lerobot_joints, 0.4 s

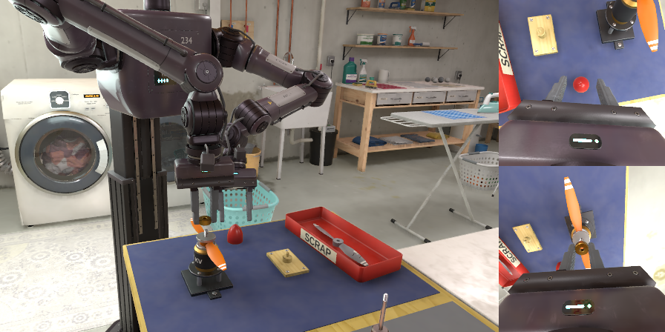R joints 115 31 -129 106 -59 14 -172, 470 -155 1011, 0 1 -100, -46 -89 -1, 25. L joints 65 37 -99 122 -48 -50 -62, 382 8 929, 42 -29 -86, -57 -82 0, 58. Torso joints 828. Camera 1066 -602 1366, -69 66 -31, 68 73 3
{"right_j1.pos": 115.0, "right_j2.pos": 31.1, "right_j3.pos": -129.2, "right_j4.pos": 105.5, "right_j5.pos": -59.4, "right_j6.pos": 13.7, "right_j7.pos": -171.6, "right_grip.pos": 22, "left_j1.pos": 64.8, "left_j2.pos": 37.4, "left_j3.pos": -99.2, "left_j4.pos": 122.4, "left_j5.pos": -47.8, "left_j6.pos": -50.2, "left_j7.pos": -62.2, "left_grip.pos": 53, "t1.pos": 827.9}

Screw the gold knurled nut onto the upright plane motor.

{"right_j1.pos": 115.1, "right_j2.pos": 29.3, "right_j3.pos": -131.3, "right_j4.pos": 104.4, "right_j5.pos": -57.1, "right_j6.pos": 13.9, "right_j7.pos": -171.6, "right_grip.pos": 0, "left_j1.pos": 64.8, "left_j2.pos": 37.5, "left_j3.pos": -99.1, "left_j4.pos": 122.5, "left_j5.pos": -47.8, "left_j6.pos": -50.1, "left_j7.pos": -62.2, "left_grip.pos": 53, "t1.pos": 827.8}
